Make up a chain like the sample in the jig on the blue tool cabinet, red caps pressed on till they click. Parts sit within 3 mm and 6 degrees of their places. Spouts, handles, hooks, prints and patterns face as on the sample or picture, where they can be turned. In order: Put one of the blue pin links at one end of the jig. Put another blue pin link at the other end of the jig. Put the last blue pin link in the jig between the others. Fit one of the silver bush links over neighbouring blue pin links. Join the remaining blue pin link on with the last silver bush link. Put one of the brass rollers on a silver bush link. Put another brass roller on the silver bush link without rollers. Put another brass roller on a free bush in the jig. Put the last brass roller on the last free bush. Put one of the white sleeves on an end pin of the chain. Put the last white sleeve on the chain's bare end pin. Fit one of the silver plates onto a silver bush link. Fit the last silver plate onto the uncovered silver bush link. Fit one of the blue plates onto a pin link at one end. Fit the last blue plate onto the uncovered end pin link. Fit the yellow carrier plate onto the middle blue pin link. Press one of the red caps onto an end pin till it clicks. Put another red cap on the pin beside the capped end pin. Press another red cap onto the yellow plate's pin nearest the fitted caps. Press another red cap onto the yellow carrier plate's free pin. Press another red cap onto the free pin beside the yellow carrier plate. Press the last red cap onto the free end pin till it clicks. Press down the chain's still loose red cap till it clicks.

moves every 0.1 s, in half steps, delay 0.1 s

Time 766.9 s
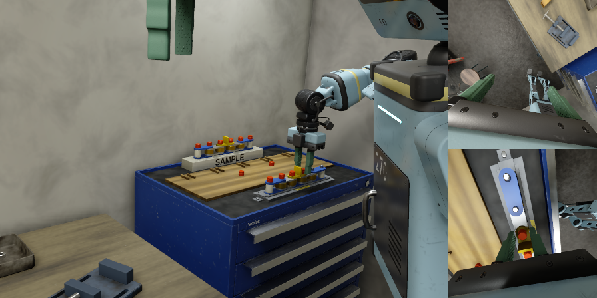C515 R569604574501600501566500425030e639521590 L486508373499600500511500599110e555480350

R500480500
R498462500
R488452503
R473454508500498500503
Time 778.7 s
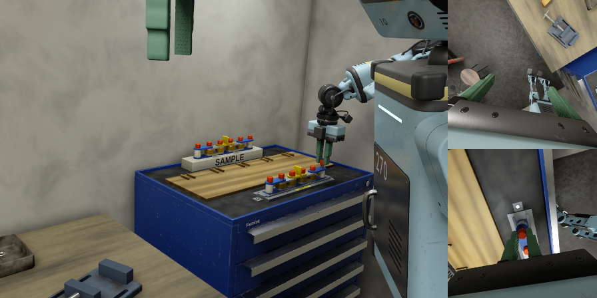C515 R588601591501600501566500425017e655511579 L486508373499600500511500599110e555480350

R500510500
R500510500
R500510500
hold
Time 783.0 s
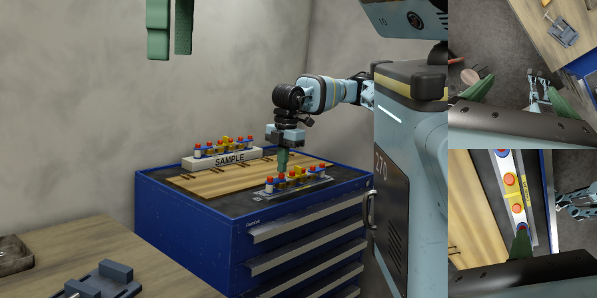C515 R550599558501600500566499425000e616540597 L486508373499600500511500599110e555480350

R500508502
R500514502
R498518500
R500518500
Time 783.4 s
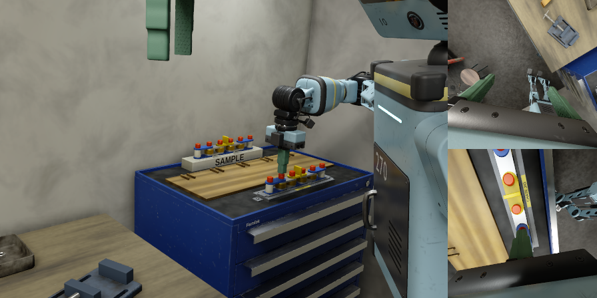C515 R550600558501600500566500425000e616540597 L486508373499600500511500599110e555480350

R500524500
R500532500
R500534500
R500530498
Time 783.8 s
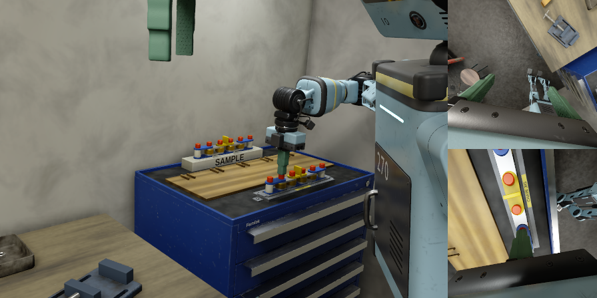C515 R550601558500600501566501425000e616540597 L486508373499600500511500599110e555480350

R500512498
R500494498
R500490498
hold
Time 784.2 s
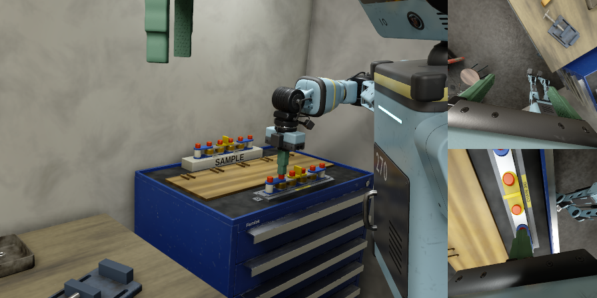C515 R550601558502600500566499425000e616540597 L486509374500600500511500599110e555480350

R502496500
hold
R498496500
R498484500
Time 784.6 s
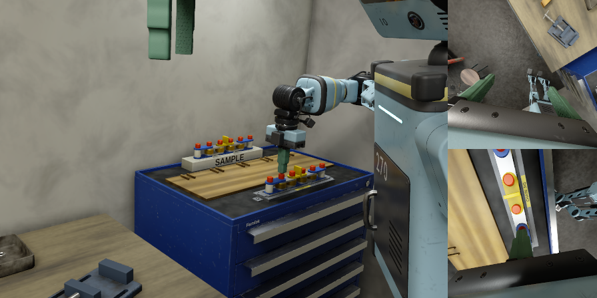C515 R550600558501600500566499425000e616540597 L486508373499600500511500599110e555480350

R500466500
R497438505
R489416515500500500540
R471406533499500502540
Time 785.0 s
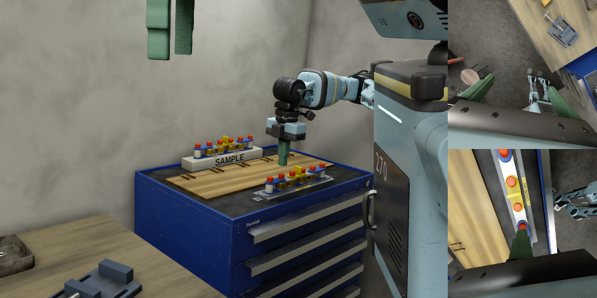C515 R549589559501600500566500425000e615539597 L486508373499600500511500599110e555480350

R456412551499500502540
R460438548500500500540
R471466533500500500537
R483486516
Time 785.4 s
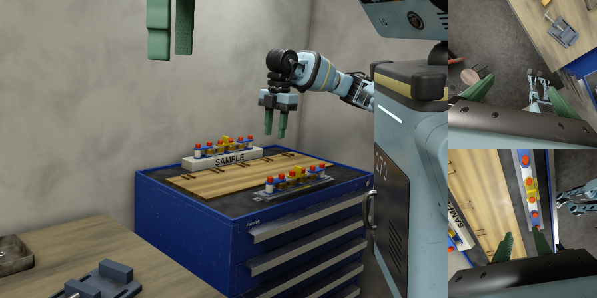C515 R542574567500600499566500425048e610542597 L486508373499600500511500599110e555480350

hold
R500500500
hold
hold
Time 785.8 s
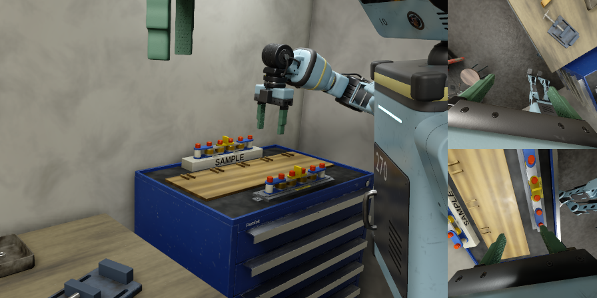C515 R540572569499600499566500425070e608543597 L486508373499600500511500599110e555480350

hold
hold
hold
hold
